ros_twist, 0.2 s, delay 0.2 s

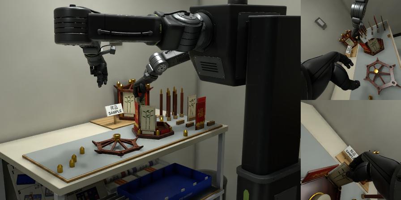R 596 4 161, 4 -4 -100, 96 28 2, 0, tips 13 37 103, 18 49 104, 3 48 102, -8 34 55, -18 33 50. L 450 275 284, 0 -1 -100, -76 65 -1, 43, tips 12 -11 104, 20 -67 105, 6 -67 105, -8 -34 55, -18 -33 50. Base. Camera -704 883 507, 79 -57 -22, -58 -81 0

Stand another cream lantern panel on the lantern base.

right_twist: {linear: {x: -0.001, y: -0.010, z: -0.032}, angular: {x: 0.03, y: 0.02, z: 0.00}}
right_gripper: {position: 0.000}
right_thumb: {thumb_x: 0.000, thumb_y: 0.000, thumb_z: 0.000}
right_index: {index_x: 0.000, index_y: 0.000, index_z: 0.000}
right_middle: {middle_x: 0.000, middle_y: 0.000, middle_z: 0.000}
right_ring: {ring_x: 0.000, ring_y: 0.000, ring_z: 0.000}
right_little: {little_x: 0.000, little_y: 0.000, little_z: 0.000}
left_twist: {linear: {x: 0.000, y: 0.000, z: 0.000}, angular: {x: 0.00, y: 0.00, z: 0.00}}
left_gripper: {position: 0.043}
left_thumb: {thumb_x: 0.000, thumb_y: 0.000, thumb_z: 0.000}
left_index: {index_x: 0.000, index_y: 0.000, index_z: 0.000}
left_middle: {middle_x: 0.000, middle_y: 0.000, middle_z: 0.000}
left_ring: {ring_x: 0.000, ring_y: 0.000, ring_z: 0.000}
left_little: {little_x: 0.000, little_y: 0.000, little_z: 0.000}
cmd_vel: {linear: {x: 0.000, y: 0.000}, angular: {z: 0.00}}
